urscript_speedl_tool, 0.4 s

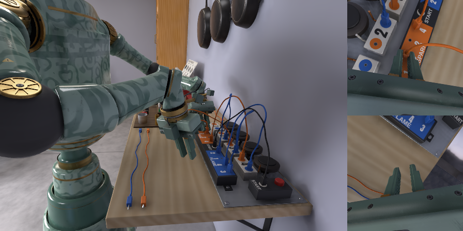R 47 284 470, 29 95 9, 76 -18 -62, 21. L 151 336 767, 19 77 -62, -96 1 -28, 12. Base. Camera 1214, 1 34 94, 100 -3 0

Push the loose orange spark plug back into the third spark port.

speedl(in_tool([0.000, 0.000, 0.000, 0.00, 0.00, 0.00]), a=5) # right
rq_move(207) # right
speedl(in_tool([0.010, -0.001, -0.012, 0.00, 0.00, 0.00]), a=5) # left
rq_move(255) # left
set_base([0.000, 0.000, -0.002])
